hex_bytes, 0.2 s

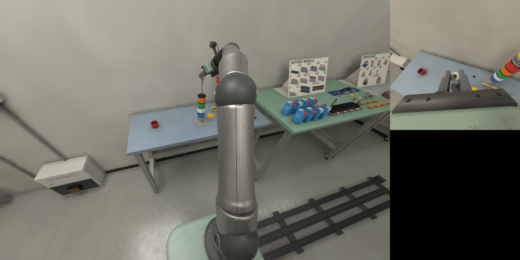R 45 294 774, -50 64 58, 76 0 65, 20. Base. Camera 1396, 0 69 72, 100 0 0

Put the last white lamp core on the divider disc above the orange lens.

7078078DC800800800E7C800800800
